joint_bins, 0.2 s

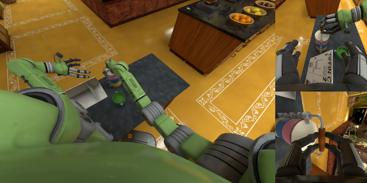R joints -46 21 36 49 17 -58 14, 583 336 1047, 56 61 -56, 37 42 83, 12, tips 18 -12 146, 18 17 146, -18 16 146, -18 -12 145. L joints 62 -8 86 37 117 -145 73, 450 460 1135, 64 -51 -58, -62 -79 0, 126, tips 19 72 146, 18 -71 147, -18 -71 147, -18 71 147. Torso joints 770. Base. Camera 94 14 1599, 47 9 -88, 19 -98 0

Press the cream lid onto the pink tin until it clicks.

128 128 126 127 127 131 127 0 128 128 128 128 128 128 128 128 128 128 128 128 128 129 128 128 128 128 128 255 128 128 128 128 128 128 128 128 128 128 128 128 128 128 128 128
